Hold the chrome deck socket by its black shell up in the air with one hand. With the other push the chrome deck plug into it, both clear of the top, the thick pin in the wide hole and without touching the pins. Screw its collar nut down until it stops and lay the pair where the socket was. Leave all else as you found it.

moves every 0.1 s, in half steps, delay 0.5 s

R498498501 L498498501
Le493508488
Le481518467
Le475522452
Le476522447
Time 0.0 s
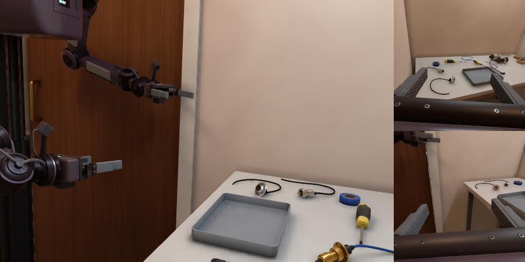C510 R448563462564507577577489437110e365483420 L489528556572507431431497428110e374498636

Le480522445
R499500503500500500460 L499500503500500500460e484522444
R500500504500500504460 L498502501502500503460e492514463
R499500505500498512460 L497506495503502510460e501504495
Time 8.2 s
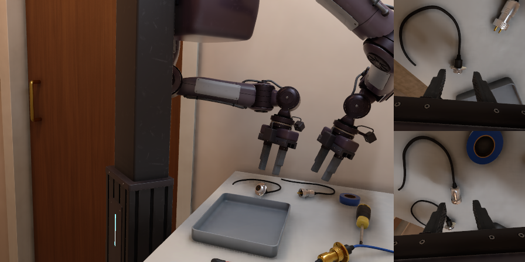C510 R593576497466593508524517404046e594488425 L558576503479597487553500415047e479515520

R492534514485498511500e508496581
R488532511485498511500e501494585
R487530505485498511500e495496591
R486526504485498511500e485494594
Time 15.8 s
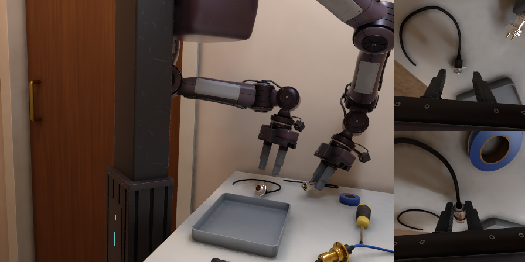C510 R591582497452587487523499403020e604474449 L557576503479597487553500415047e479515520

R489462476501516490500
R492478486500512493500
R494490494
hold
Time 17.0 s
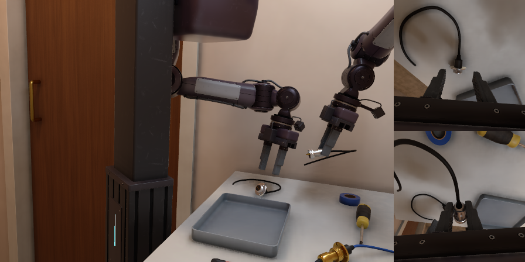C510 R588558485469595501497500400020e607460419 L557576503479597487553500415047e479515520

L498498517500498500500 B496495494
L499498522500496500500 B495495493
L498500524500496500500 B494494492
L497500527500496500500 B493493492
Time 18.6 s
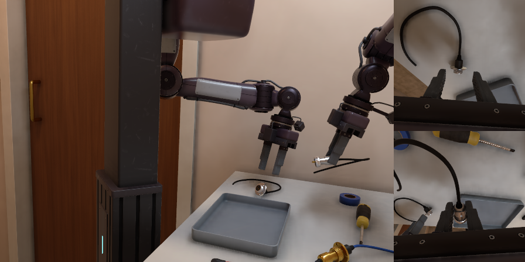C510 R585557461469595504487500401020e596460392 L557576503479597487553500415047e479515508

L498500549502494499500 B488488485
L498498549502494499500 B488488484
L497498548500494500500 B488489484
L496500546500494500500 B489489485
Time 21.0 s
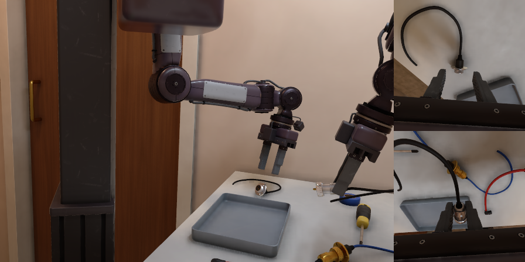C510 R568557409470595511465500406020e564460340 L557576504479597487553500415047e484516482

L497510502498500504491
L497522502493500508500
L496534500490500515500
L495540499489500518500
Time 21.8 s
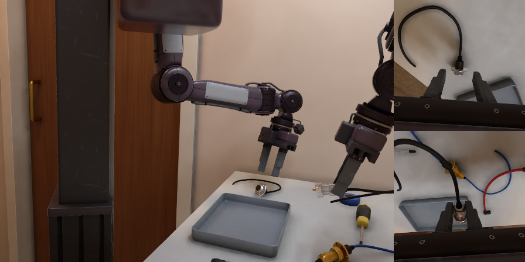C510 R568557408470595511465500406020e564459339 L557580503475595483553499415046e488515483

L488514495
L494508497498500501500
hold
L498500501
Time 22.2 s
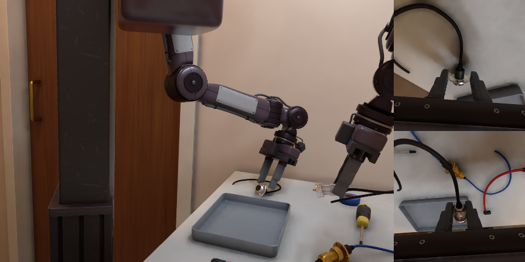C510 R568557408470595511465500406020e564459339 L556589503461589475554500416038e496514487

L498500501500500500463
hold
L498498501
hold
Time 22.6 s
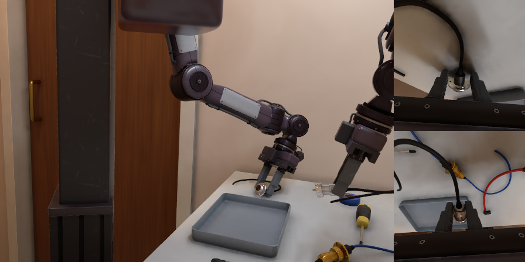C510 R568557408470595511465500406020e564459339 L554592502458587473554500416038e497514488

hold
hold
hold
hold
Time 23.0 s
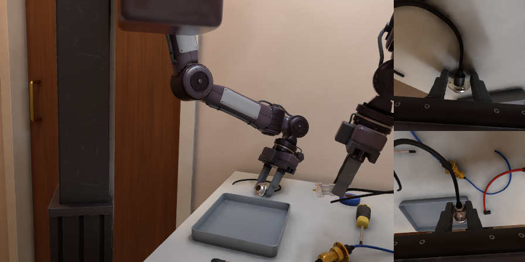C510 R568557408470595511465500406020e564459339 L554592502458587473554500416038e497514488

hold
hold
L496498498
L496496498
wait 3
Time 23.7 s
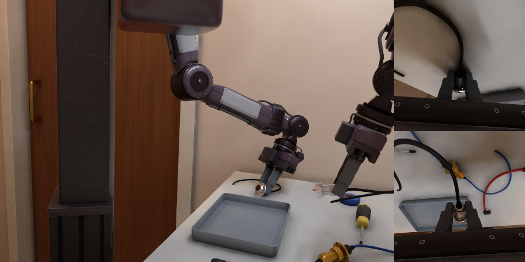C510 R568557408470595511465500406020e564459339 L554592502458587473554500416018e497514488

R499498505502504499500 L498496501
R498496513503506498500 L498490501502500499500
R498492524504510495500 L498482501505494497500
R497490534506514494500 L498474501510486494500
R496490541509514495500 L498468501516480491500
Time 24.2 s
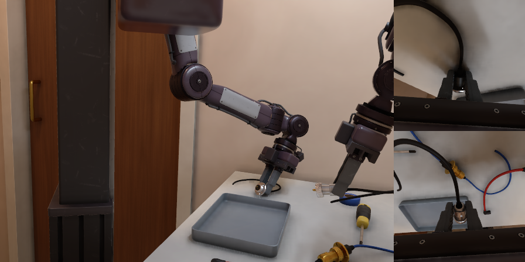C510 R568557408470595511465500406021e564459339 L554592501458587473554500416018e497514488

R497488548509514495500 L498466501519474489500
R496488549507514496500 L498466501521470488500
R496488549507514496500 L498466504518470487500
R498488549509514495500 L498464504517470486500
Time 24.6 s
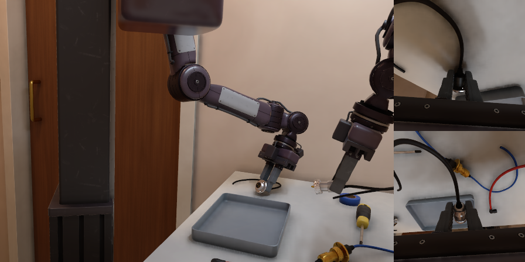C510 R568556413474595516458504409020e563460338 L554588502461589475558502419018e494514486

R497488550509514495500 L497464502517470486500
R495488547507514496500 L495466503517470486500
R496488549509514495500 L495466503514470485500
R496488549510514497500 L494464501513468483500
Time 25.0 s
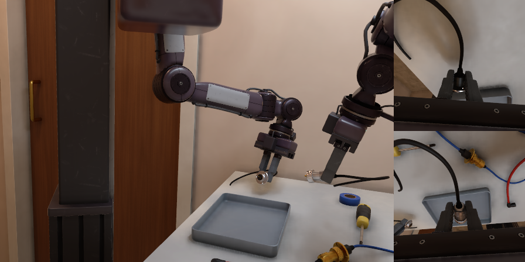C510 R567554423479595524449510415020e564462340 L554581502475595482575507434018e484515482

R496488549508514498500 L494464501512468481500
R495488547508514498500e508506518 L491466501511468482500
R494488550510514497500e508506518 L491466501509468483500
R495488547510514497500 L491464501508470482500
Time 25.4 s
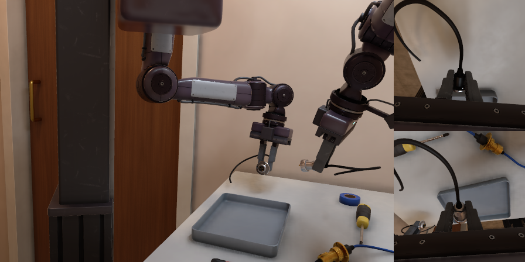C510 R567552434485594532440517422020e564464343 L554573502489599490589505454018e473515481

R493490548510514497500 L493464500507470480500
R493490548510514497500 L492464498507468480500
R492490546511514498500 L489464497506468478500
R490490547511512498500 L489464497503470477500
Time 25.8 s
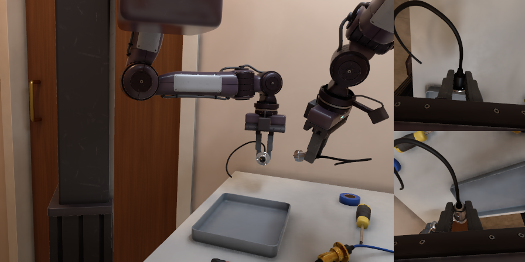C510 R566550445491592539433523430020e566466346 L552565502505600498597495478018e461514483

R490490547510512497500 L491464496503470477500
R490490547511514498500 L493466492503470477500
R490490547511514498500 L492466491501470478500
R490492543509512499500 L496468486499472478500
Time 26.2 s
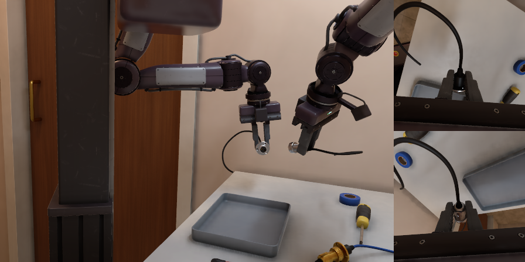C510 R565548455497589546426529440020e566470350 L551557502520598506598480501018e449510491

R488494539509510499500 L499470482499476478500e552452643
R488496535509510499500 L500476479498480480500
R488496528506508499500e501508518 L501486481498482485500
R492496518504504500500 L501494486499488491500
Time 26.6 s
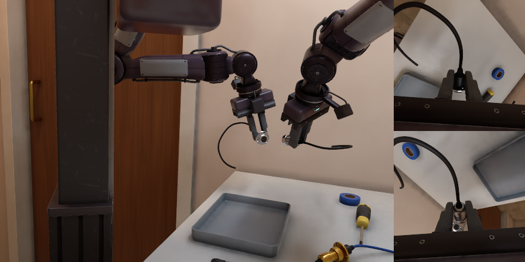C510 R563546466503585553421534450020e566474355 L549549501534593515590463523018e443503513

R494498510 L498498489
R495498503 L495500487
hold
hold
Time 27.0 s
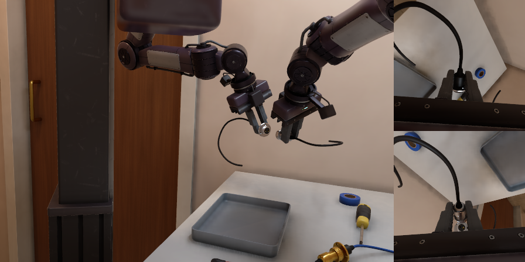C510 R561545474507582557417537458020e566477359 L550545497545587520578450537018e459491543

hold
hold
hold
L499498494
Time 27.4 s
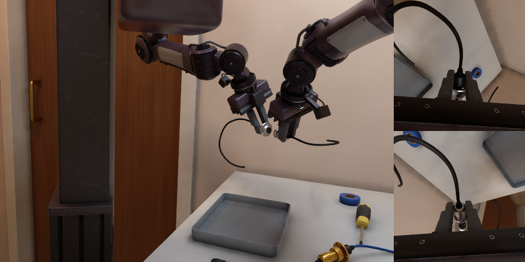C510 R560545476507581558417537458020e566478360 L550545496546586521577450539018e464488547

R498500497
L499496494
hold
L498498497
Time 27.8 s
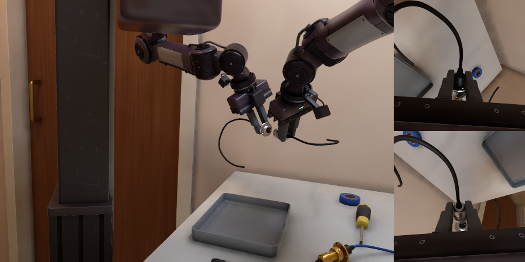C510 R561545476507581558417537458020e566478360 L550545496546586521577450539018e464489546

hold
R496498498
R491494501500502500500
R490494506
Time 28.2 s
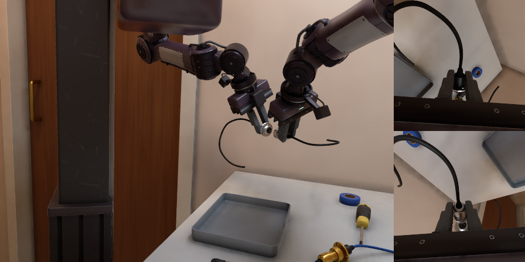C510 R561545476507581558417537458020e566478360 L550544495546586521577450539018e466488547

R489496513
R488498516
R489498513
R492498509
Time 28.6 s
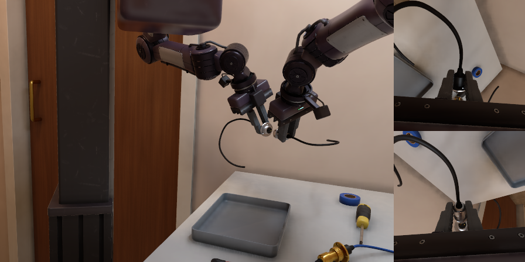C510 R560545476507581558417537459020e566478360 L550544495546586521577450539018e465488547

R494498506
R496498505
R496498505
R495498503
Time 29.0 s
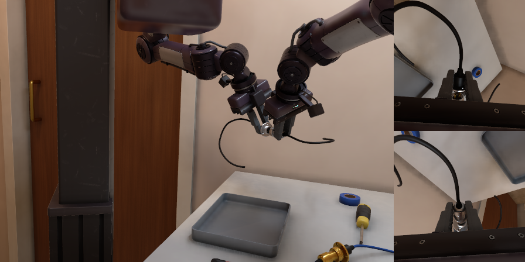C510 R558545479508581558417537459020e567479364 L550544496546586521577450539018e465488547

R494498506
R493498508503500501500
R492498509504498502500
R491498512
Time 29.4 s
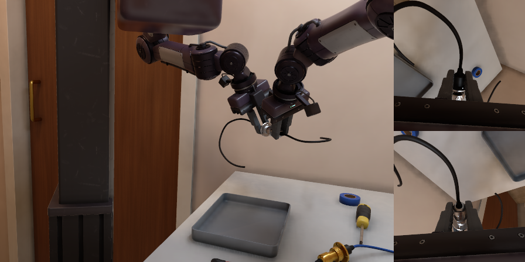C510 R557545481508581558417537459021e567480366 L550544496546586521577450539018e465488547

R489498513
R487496514504498502500
R487496517505498501500
R485496518505498501500
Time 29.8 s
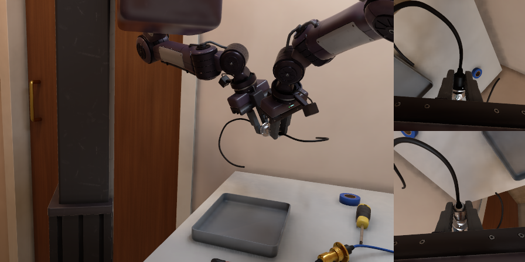C510 R557545482508581558417537459021e567480367 L550545496545587521577450539018e465488547

R485494518
R487494517506496503500
hold
R488494511504498502500
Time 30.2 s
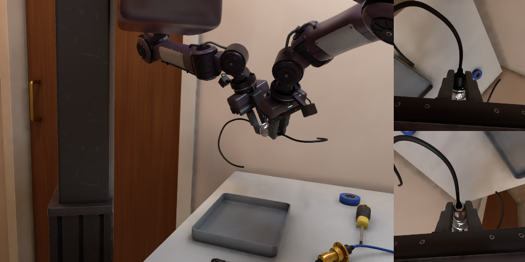C510 R556545484507581558417537459021e567481368 L550545497545587522577450539018e465488547

R492494502503500501500
R496494493500500500500
R500494488500502500500
R502496487500502500500
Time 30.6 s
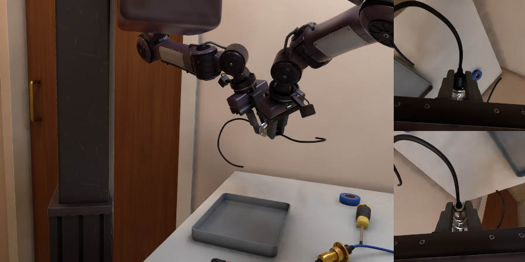C510 R556545485506581559417537459021e566481369 L550545497545587523577450539018e465488548

R501498490500500500500
hold
hold
R498498497500500500520
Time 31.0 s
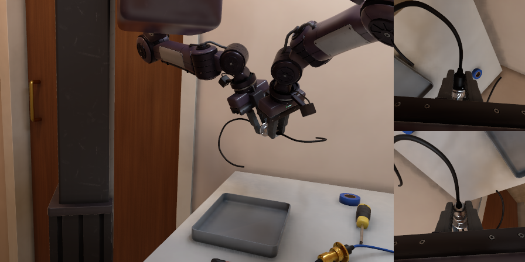C510 R556545484507581558417537459021e567481369 L550545496545587521577450539018e465488547

hold
hold
R500498496
hold
hold
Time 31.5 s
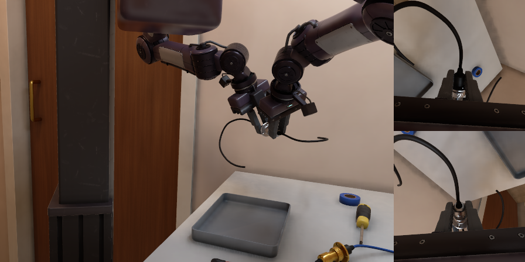C510 R556545483507581558417537459021e567481368 L550544495546587520577450539018e465489547

L497498495
R496498498504498502500 L502496480494504497500
R496498498509496504500e500496484 L505496481488506495500
R495496496512496505500 L500500493487506494500
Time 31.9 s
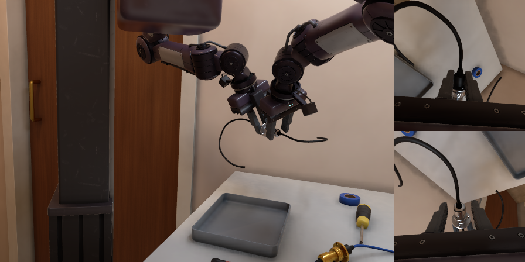C510 R556545483507581558417537459041e567481368 L550545496546586521577450539018e465488547

R495492499516494507500 L498500504488506491500
R492492502518492508500 L498502508487506489500e390518337
R496496505518492508500 L499504505485506490500
R494498510519492510500 L499506503481508490500e465508356
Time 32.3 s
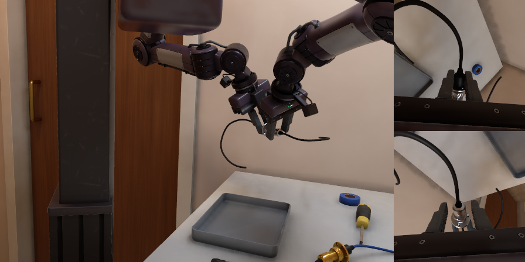C510 R556545483505580560416536459041e566480366 L552544493547587515578451539018e456494539

R493498516520492511500 L501508502479508491500
R490500519522490510500 L498508497478510490500e511512452
R489502520526488513500 L500506496474512487500e514512504
R489502518526488513500 L499504494472512488500
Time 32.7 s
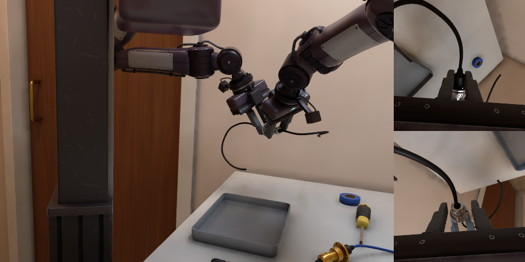C510 R555543483497572570417537459041e565481360 L551545495554584504576450541018e432499505

R491500512521492509500 L500504496478510490500
R494500506515494505500 L500500496486508492500
L500498496494504497500
R499500498503500501500
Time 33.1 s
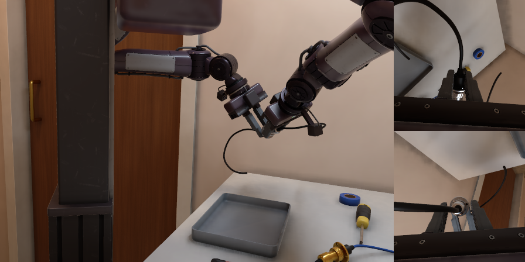C510 R553544488485558580416536459041e562484359 L552547495560579486575450544018e433501492

hold
hold
hold
hold
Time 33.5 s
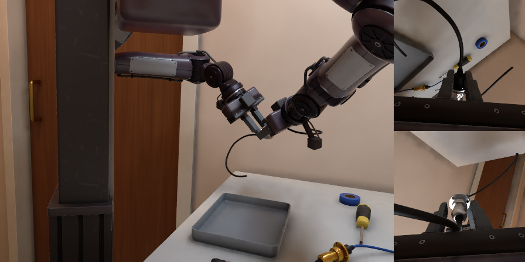C510 R552544490479548585417537459041e560486359 L552548495563573474575452546018e434502495

hold
hold
hold
R497500499500500500494
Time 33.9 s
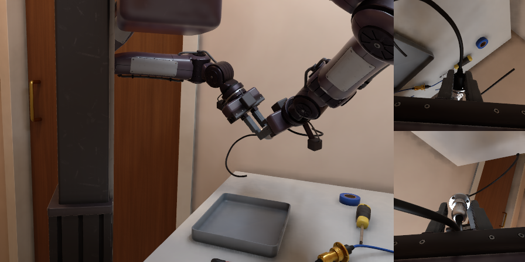C510 R552544489479547586416537459041e560486359 L552548494563573474575452546018e434502495

R498500501503496494500
R498500501510478462500
R498500501517458426500
R497500499521450409500e528468512
R497498499523450408500
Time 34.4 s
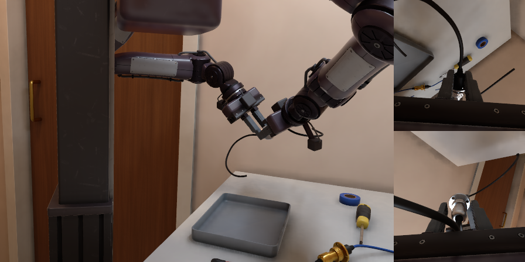C510 R552544489479547585416537459041e560486359 L552548494563573474575452546018e434502495

R497498499523448408500
R497498499523448408500
R499500498522450406500e524466518
R499500498522450406500
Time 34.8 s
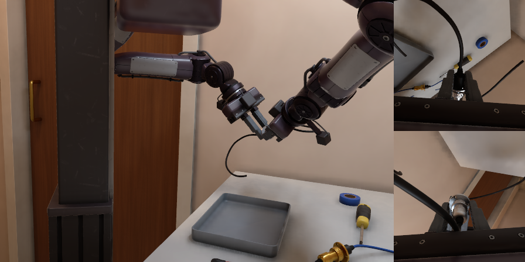C510 R553544490479547585456573448035e564482360 L552548494563573474575452546018e434502495

R497498499523448408500
R497498499523448408500
R497498499522450406500
R497498499522450406500e520464530
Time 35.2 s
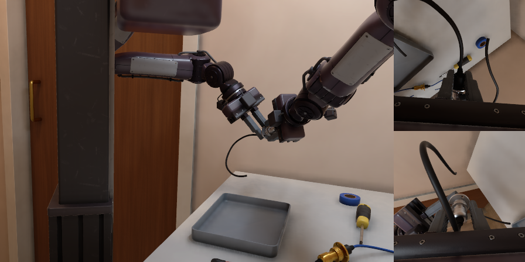C510 R553544490479547586534586461035e569475363 L552548494563573474575452546018e434502495

R497498499520450407500
R499498498520448407500e509480520
R497500499523448408500
R496500498523450408500
